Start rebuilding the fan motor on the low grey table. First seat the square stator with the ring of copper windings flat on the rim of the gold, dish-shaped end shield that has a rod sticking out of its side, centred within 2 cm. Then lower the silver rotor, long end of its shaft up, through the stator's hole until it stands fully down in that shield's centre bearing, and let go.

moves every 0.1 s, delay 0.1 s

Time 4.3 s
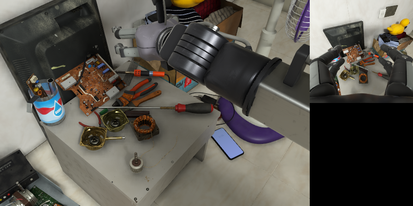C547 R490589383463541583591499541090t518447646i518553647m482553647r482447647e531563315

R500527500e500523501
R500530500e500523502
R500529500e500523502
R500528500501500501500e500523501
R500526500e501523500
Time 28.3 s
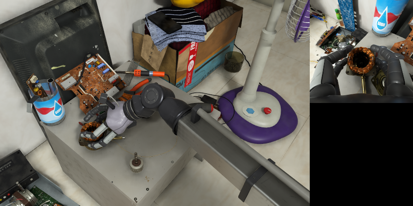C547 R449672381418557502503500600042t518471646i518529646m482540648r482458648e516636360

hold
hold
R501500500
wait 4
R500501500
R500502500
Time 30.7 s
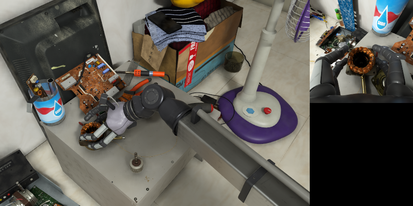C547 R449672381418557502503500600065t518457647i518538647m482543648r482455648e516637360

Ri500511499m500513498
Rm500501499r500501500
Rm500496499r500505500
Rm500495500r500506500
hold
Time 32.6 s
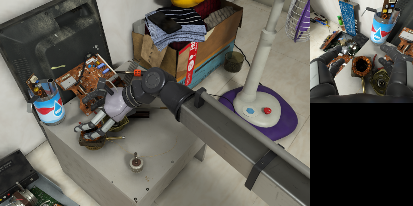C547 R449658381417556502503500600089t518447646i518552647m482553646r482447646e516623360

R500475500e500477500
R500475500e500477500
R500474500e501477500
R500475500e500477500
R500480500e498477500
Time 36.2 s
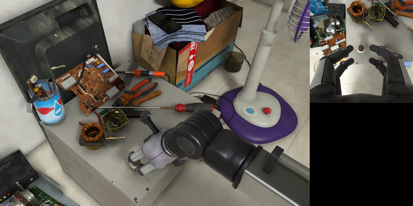C547 R491656350459584536567500575032t518477646i518525647m482525647r482475646e535605310

R494514505491500490500t500513495i500479492m500480492r500520493
R494515505489500488500t500501500i500498500m500498500r500502500
R494514505488500487500t500507498i500491497m500490497r500509497
R495512504488500486500t500495503i500508504m500508504r500493504
R496510503488500487500
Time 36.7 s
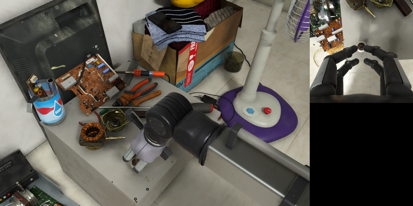C547 R489662351474594522567500575012t518485645i518513644m482513644r482486644e523605321

R497507502489500487500
R498505502490500488500
R498502502492500490500m500501500r500499500
R499501501493500493500i500501500
R499501501495500495500
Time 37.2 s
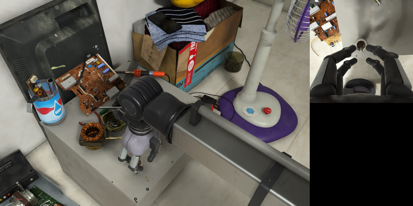C547 R488666352497600503567500575021t518481647i518518647m482519647r482481647e509605333

hold
R500500500499500499500
hold
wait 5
R501500500
hold
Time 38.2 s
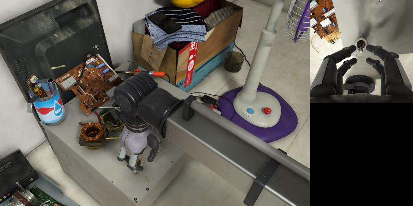C547 R488666352500600500567500575022t518481647i518519647m482519647r482481647e506604335

hold
hold
hold
hold
R500500499
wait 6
Rt500505500i500494500m500495500r500505500
hold
Rt500506500i500494500m500495500r500506500
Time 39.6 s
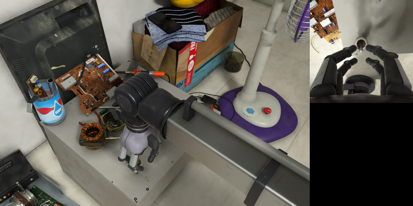C547 R488666352500600500567500575017t518484647i518517647m482517647r482483647e507604335

Rt500505500i500494500m500495500r500506500
Rt500505500i500494500m500495500r500506500
Rt500505500i500494500m500495500r500506500
Rt500501500i500499500m500495500r500506500
Ri500499499m500495500r500505500
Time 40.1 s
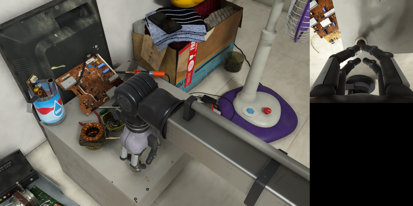C547 R488666352500600500567500575005t518490647i518510648m482510647r482492647e507604335

Rm500495500
Rt500507497i500490496m500494497r500506496
Rt500511495i500484493m500489493r500512493
Rt500514494i500480491m500485491r500517491
Rr500516492
Rm500486493
Rt500509496i500486494m500491496r500510495
Rt500506498i500490497m500495498r500506498
hold
Ri500490496r500506497
Rt500507497
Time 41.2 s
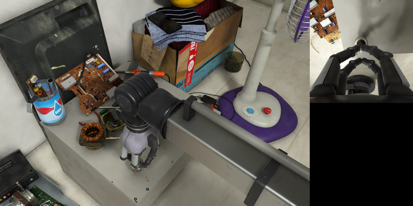C547 R488666352500600500567500575003t518490647i518510647m482507646r482495646e507604335

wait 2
R500498500
R500492500e500492499
R500483500e500484499
R500475500t500508497i500488495m500492497r500508497e500478499
R500470500t500509496i500487494m500491496r500510496e500476499
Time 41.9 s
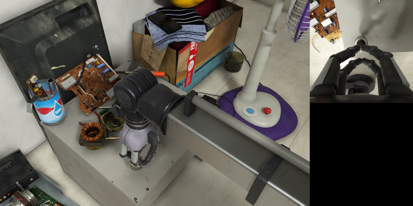C547 R488662352500600500567500575003t518490647i518510647m482507646r482495646e506601335

R500469500t500511495i500485493m500489495r500511495e500477499
R500469500i500483492m500487494r500513493e500477499
R500473500t500513494i500482491m500486493r500514492e500477499
R500482500i500481491m500485493r500515492e500482499
hold
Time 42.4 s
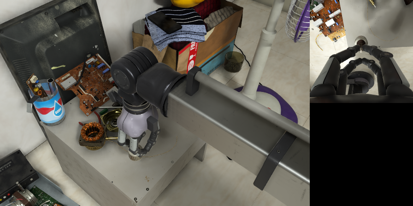C547 R488649352500600500567500575002t518491647i518509647m482507646r482496646e506588335

hold
hold
R496500503
R491500506
R485500511
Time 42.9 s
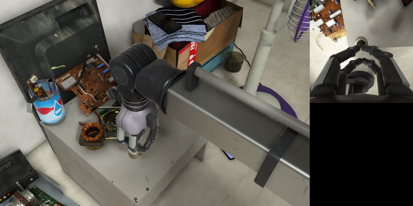C547 R487648353500600500567500575002t518491647i518509647m482507646r482496646e506586336

R481499515501500500500
R475500519
R471500522
R465500526
R461499530501499500500
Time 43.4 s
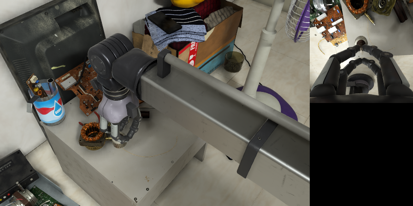C547 R475648362500600500567500575002t518491647i518509647m482507646r482496646e495587343

R463500528
R468500524
R473500520
R478500517
R484500512
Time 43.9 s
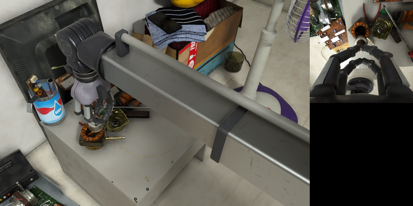C547 R458648375501600501566499575002t518491647i518509647m482507646r482496646e477586357

R488500508
R493500504
hold
hold
hold
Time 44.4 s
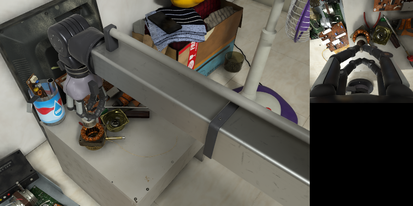C547 R453648378500600501566499575002t518491647i518509647m482507646r482496646e472586361

hold
R500500502
R500500503
hold
R500500501
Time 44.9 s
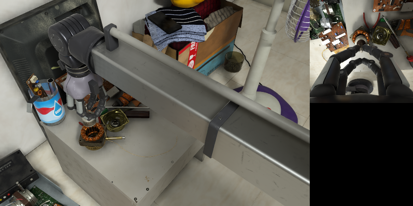C547 R453648378500600501566499575002t518491647i518509647m482507646r482496646e472586361

hold
hold
hold
R500502500e500503499
R500509500e500510499
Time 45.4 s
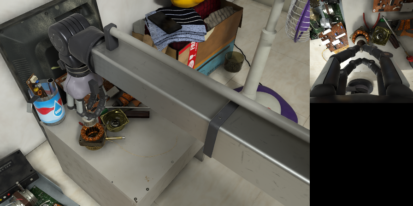C547 R453648379500600501566499575002t518491647i518509647m482507646r482496646e472586361

R500518500e500517499
R500524500e500523499
R500524500e500524499
R500520500e500520499
R500511500e500512499
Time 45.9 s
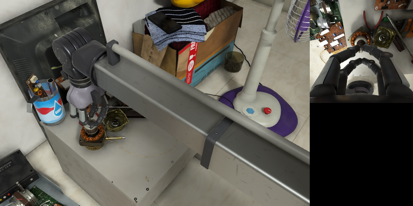C547 R453658378500600501566499575001t518491647i518508647m482507646r482496646e472595361

hold
hold
R500500500
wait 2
Rt500506497i500490495m500489495r500510495
Rt500497499i500502499m500501499r500498499
Rt500487501i500515501m500513501r500485501
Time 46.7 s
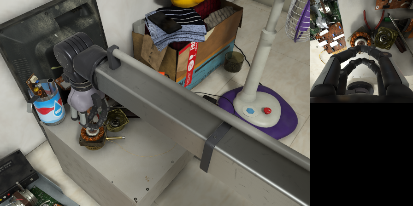C547 R453659379500600501566499575000t518493646i518505645m482507646r482495646e472598361

Rt500485501i500517502m500515501r500483501
Rt500489501
hold
Ri500502500r500498500
Rt500501500
